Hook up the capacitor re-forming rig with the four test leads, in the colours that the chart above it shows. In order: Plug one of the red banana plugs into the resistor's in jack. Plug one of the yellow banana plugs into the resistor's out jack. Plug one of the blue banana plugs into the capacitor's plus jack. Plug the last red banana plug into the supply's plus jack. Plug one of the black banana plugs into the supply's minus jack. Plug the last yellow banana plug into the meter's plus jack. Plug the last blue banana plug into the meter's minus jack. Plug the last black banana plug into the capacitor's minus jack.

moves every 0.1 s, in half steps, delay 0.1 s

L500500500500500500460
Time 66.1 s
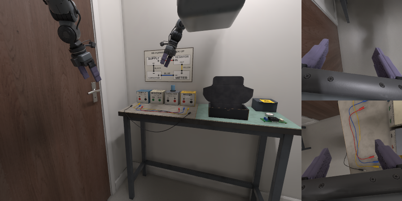C513 R524496521459591494534521592094e613389511 L427512432517590540579511440094e436424336

L494506494500494497460
L486514486503484492460
L474524475506472486500
L464532468506464480500
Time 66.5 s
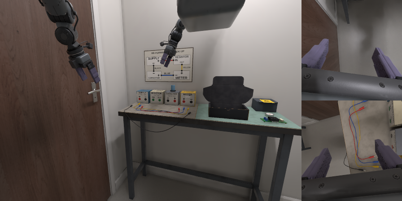C513 R524496521459591494534521592094e613389511 L425514429518589543585508448094e436425334

L460536464508458479460
L461538462508456479460
L463538461508458479464
L463534464508458479500
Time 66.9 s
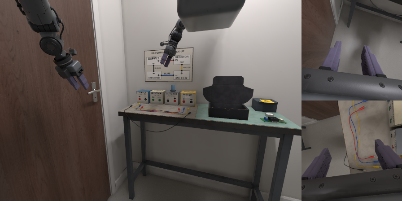C513 R524496521459591494534521592094e613389511 L417522421516583553597495477037e438435324

L463534464508456479500
L464534462509456480500
L466532464509456480500
L467530462509456480500
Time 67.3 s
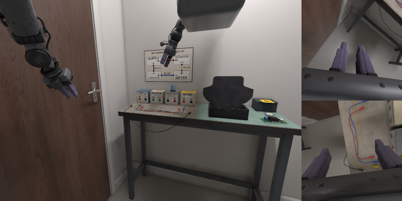C513 R524496521459591494534521592094e613389511 L409530413510577562597480510023e441443314

L467530462509458480500
L470530462510458479500
L471528464510456479500
L473528463509456480500
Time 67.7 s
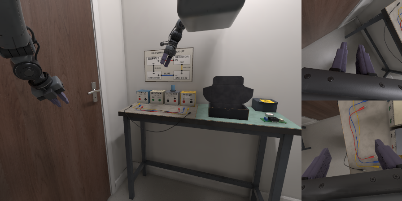C513 R524496521459591494534521592094e614389511 L401537405500572570584463539023e446451306

L473526463510458482500
L475524463510458482500
L478524463509456480500
L480524461512456480500
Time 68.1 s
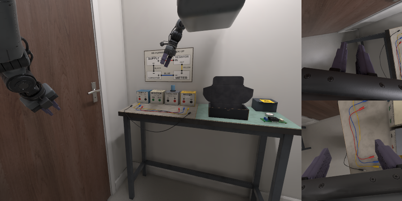C513 R524496521459591494534521592094e613389511 L396542396486568572561448560023e451457299

L483522461512456480500
L483522461510456482500
L484520463510458482500
L487520460512458480500
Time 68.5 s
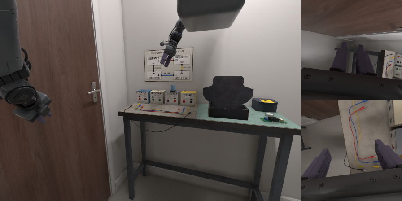C513 R524496521459591494534521592094e613389511 L391548387472564571529435570023e457462294

L488518459512456480500
L491518462512456480500
L492516463512458480500
L495514460512458480500e519504482
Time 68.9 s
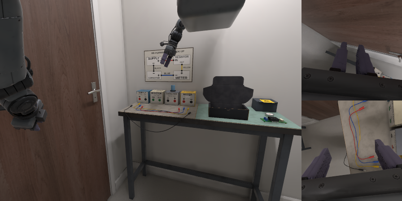C513 R524496521459591494534521592094e613389511 L389552378459564565495427568023e463465289

L498514460512456480500e519504482
L501514460512458480500e519506482
L504512460512458480500
L504510460512458480500
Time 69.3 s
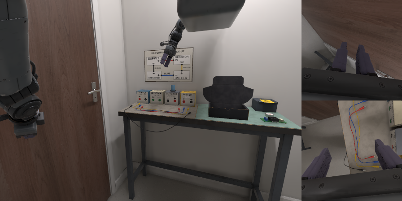C513 R524497521459591494534521592094e613389511 L389555369449565556462424554023e467467285

L508510462512458480500
L511510462512458480500
L512508461513458479500
L517504462515458481500
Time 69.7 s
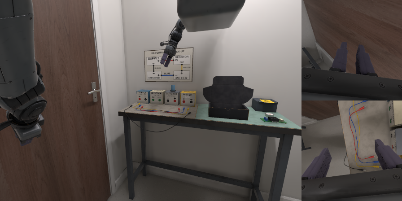C513 R524496521459591494534521592094e614389511 L391557361442569544437428529023e472467281

L518504461513458479500
L521504461513458479500
L524500464513458479500
L529500464512458478500
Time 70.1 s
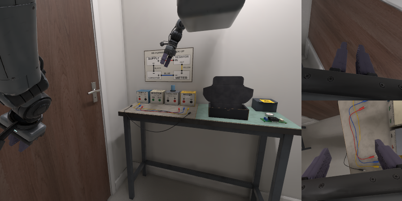C513 R524496521459591494534521592094e614389511 L395557352441574533421438498023e475466277

L529498464513458479500
L532498464513458479500
L538496464513460476500
L539494466513460476500
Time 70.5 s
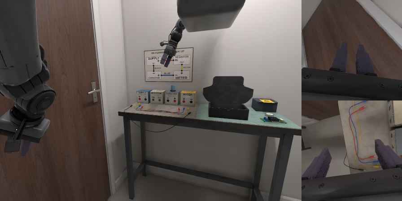C513 R524496521459591494534521592094e613389511 L403557344446581522418454466023e478464273

L543492464513460476500e506472480
L546490467513460476500e505468479
L549488467513460476500
L553488469515460475500
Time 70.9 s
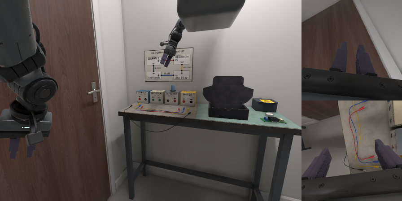C513 R524496521459591494534521592094e614389511 L412555336455588515426473438023e480458268

L556486469515460475500
L559482469513460473500
L554484473512464478500
L542488480509472483500
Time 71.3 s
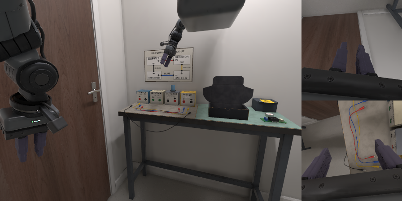C513 R524496521459591494534521592094e613389511 L425551329468594513446493416023e482450264

L526494489506484489500
L509496495503494494500
hold
hold
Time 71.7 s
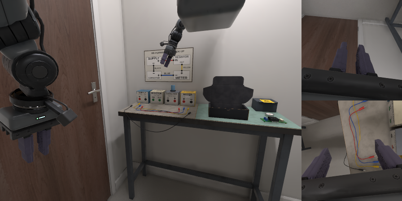C513 R524496521459591494534521592094e614389511 L430550327473595514455500411023e483445262

hold
B496502495
B487506481
B475512463
B465517449
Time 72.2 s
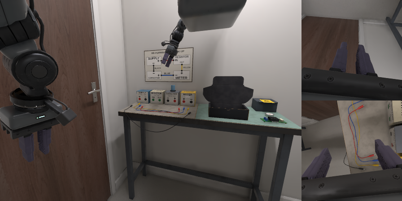C513 R529496520458591495536521591094e618389507 L430550328474595514452500412023e482445262

B460520442
B460520441
B464518447
L499500501 B472513459
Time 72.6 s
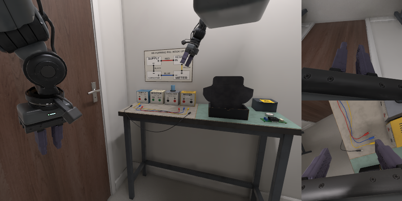C513 R564496507458591502551521583094e650389480 L434550336477595519438500421023e474445261

B484508475
B496502490
B504498493
B508496486
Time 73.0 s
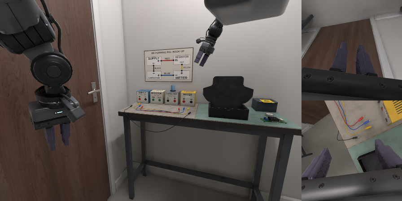C513 R581497499458591506558521579094e664389464 L436550339478595520431500427023e469445262

B512495475
B515493465
B518491456
B521489448
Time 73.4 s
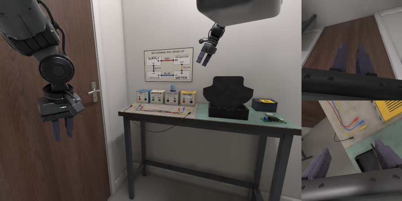C513 R588497503459591509564521574094e668389463 L432550354480595522426500432023e459445275

B524487441
B526486436
B528485431
B530484427
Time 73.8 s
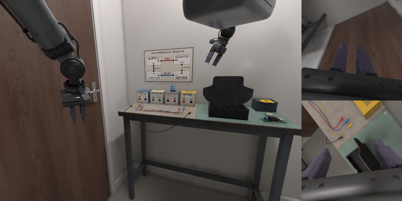C513 R608496509461591516576521562094e679389455 L427550390484595525416500447023e440445307

B531483424
B532483422
B532482421
B532482422
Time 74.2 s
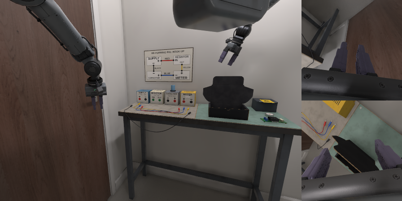C513 R634496511466591525588521542094e691389441 L431550438490595528405500468023e424445354

B531483425
B529484428
B527486432
B526487436
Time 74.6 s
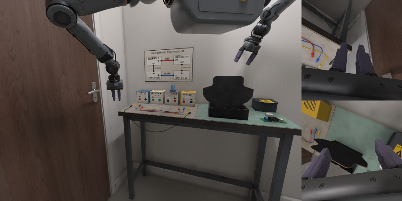C513 R661496507473591532596521520094e700389426 L447550483497595530400500491023e420446403

B524488443
B521489450
B517491458
B514493467
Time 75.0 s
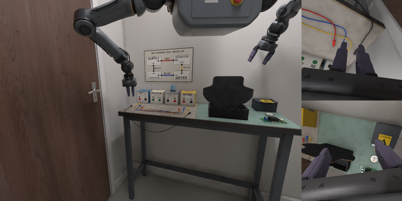C513 R680496499479591537598521503094e704389412 L465550515503595530400500509023e425446441

B510495476
B506497485
B502499494
hold
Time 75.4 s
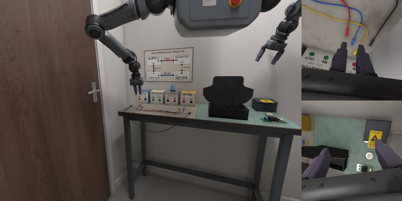C513 R689496494482591538598521495094e705389406 L475550528505595530401500517023e429446457

hold
hold
hold
L503514506
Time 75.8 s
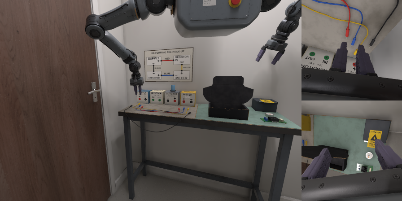C513 R688496494482591538598521495094e705389406 L475550527505595530401500517023e429445457

L508532514
L515558524497498500500
L519576534
L522580535497498500500
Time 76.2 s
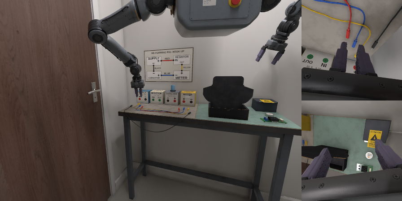C513 R688497494482591538598521495094e705389406 L477557531505596529401500517023e432453459

L516576529496498501500
L509560519
L505544509
L500534500
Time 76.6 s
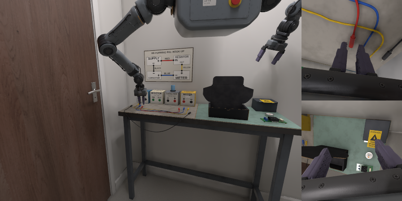C513 R689496494483591538598521495094e705389406 L481573537505596526401500516023e440468464

L500528500
L500516500
hold
hold
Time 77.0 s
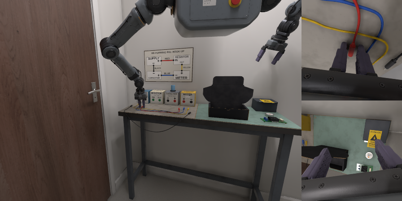C513 R688496494482591538598521495094e705389406 L481580537504596526401500516023e443472464

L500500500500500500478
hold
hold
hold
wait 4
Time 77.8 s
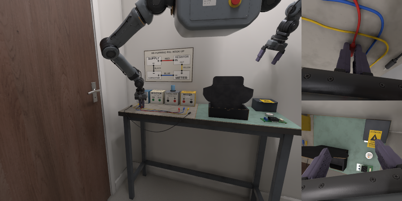C513 R688496494482591538598521495094e705389406 L481580537504596527401500515011e443472464

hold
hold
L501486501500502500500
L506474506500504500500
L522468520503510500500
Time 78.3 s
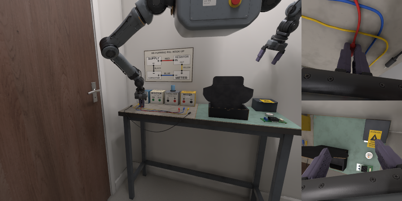C513 R688496494482591538598521495094e705389406 L481577538505596527401500517011e442471464

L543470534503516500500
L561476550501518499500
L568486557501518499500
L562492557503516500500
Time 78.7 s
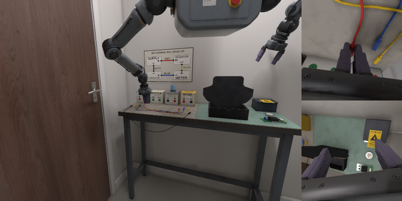C513 R688496494482591538598521495094e705389406 L491572546508596528404500528011e445472469

L548496551503512500500e536514543
L530498540
L516500529500502500500
L507502513
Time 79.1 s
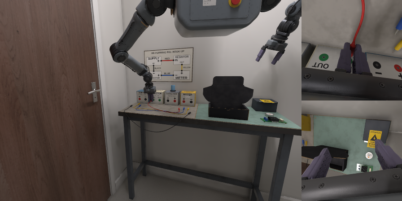C513 R688496494482591538598521495094e705389406 L501571557510595528406500535011e453476478

hold
L500500500
hold
hold
L501500504
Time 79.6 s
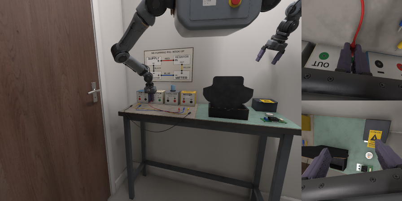C513 R688496494482591538598521495094e705389406 L501571558510595528406500535011e455477480

L503500509
L504500510
L503500509
L503500506
